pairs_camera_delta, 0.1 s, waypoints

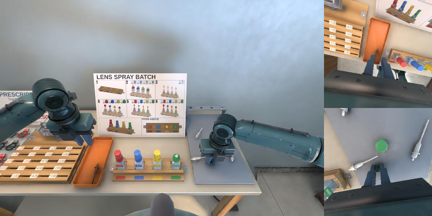R 196 217 579, 0 77 64, 100 -1 1, 13. L -260 113 485, -1 69 72, 100 -1 2, 20. Base. Head 0 40. Camera 1361, 0 -76 -64

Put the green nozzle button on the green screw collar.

R: position x=+0 y=-18 z=-15 rotation rx=+0.1 ry=+0.4 rz=+0.4 grip=-6 | L: position x=+0 y=+1 z=+0 rotation rx=+0.1 ry=+0.0 rz=+0.0 | base forward=+0 left=+0 turn_left=+0.0 | head pan=-1.0 tilt=-0.1
